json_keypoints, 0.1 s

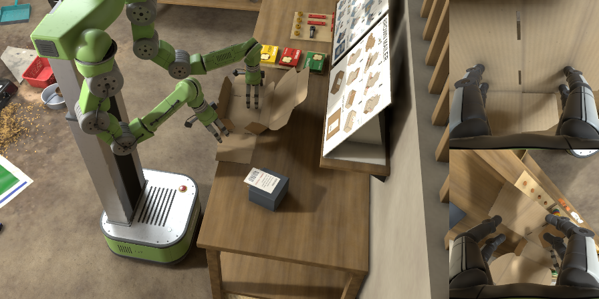R 397 -12 896, 37 9 -92, -64 74 -18, 71, tips 18 -44 146, 18 43 145, -18 43 146, -18 -43 145. L 492 313 816, 7 0 -100, -2 100 0, 126, tips 18 73 147, 18 -74 147, -18 -74 147, -18 74 146. Base. Camera 740 -1252 2286, -16 63 -76, 98 21 -4
{"right": {"points": [352.0, -23.0, 1006.7, 426.0, -45.5, 904.2, 367.3, 22.2, 887.5], "thumb": [18.3, -44.2, 146.2], "index": [18.4, 42.9, 145.5], "middle": [-18.4, 42.7, 145.5], "ring": [-18.4, -42.8, 145.4]}, "left": {"points": [483.3, 313.0, 935.4, 490.4, 385.7, 815.3, 492.9, 239.6, 816.0], "thumb": [18.3, 73.4, 146.9], "index": [18.4, -74.1, 146.9], "middle": [-18.4, -74.2, 146.5], "ring": [-18.4, 74.2, 146.3]}, "base": [0.0, 0.0, 0.000]}

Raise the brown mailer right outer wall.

{"right": {"points": [318.0, -38.9, 979.0, 390.9, -81.0, 882.3, 354.5, -0.7, 862.2], "thumb": [18.3, -43.2, 145.2], "index": [18.4, 43.0, 145.2], "middle": [-18.4, 42.8, 145.3], "ring": [-18.4, -42.8, 145.3]}, "left": {"points": [479.2, 311.9, 922.3, 486.7, 384.8, 802.4, 488.5, 238.7, 802.7], "thumb": [18.5, 77.0, 145.7], "index": [18.4, -76.8, 146.0], "middle": [-18.4, -74.0, 146.7], "ring": [-18.4, 74.1, 146.4]}, "base": [0.1, 0.1, 0.000]}
